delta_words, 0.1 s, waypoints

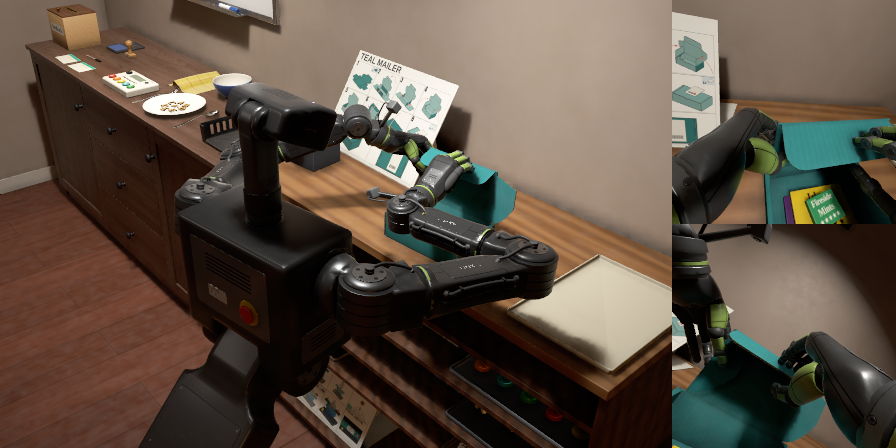R 262 706 1433, 56 48 67, 31 -88 37, 32, tips 15 25 125, 21 70 126, 4 73 125, -12 71 122, -27 71 109. L 229 742 1532, 55 70 -45, -64 1 -77, 0, tips 15 -42 123, 22 -57 125, 4 -58 125, -13 -59 122, -27 -56 109. Base. Camera 878, 0 50 87, 100 1 0

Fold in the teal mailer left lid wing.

R right 2 up 1 near 4 tipnear 1 open 5t500494500i500503499m500499499r500504500l500506500 L left 1 down 8 tipleft 1 close 1t501477489i499512495m500508497r501506498l500499500 B500500500
